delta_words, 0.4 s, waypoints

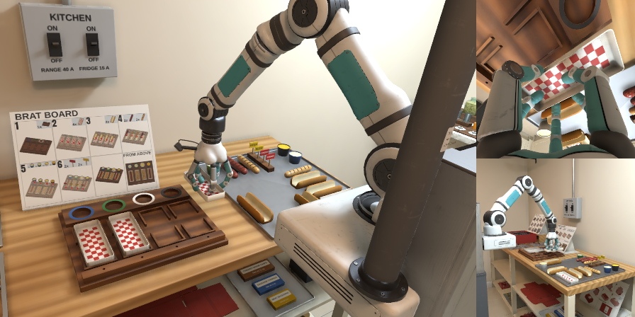R -41 585 993, 0 100 0, 84 0 54, 65, tips 0 -44 147, 28 -9 144, 23 32 146, -22 31 146, -28 -9 144. Base. Camera 688, 4 44 90, 100 -9 0

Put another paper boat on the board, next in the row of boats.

R left 86 down 19 near 115 cw 1 close 15t500510497i500500500m500491498r499492499l500500500 B500500500
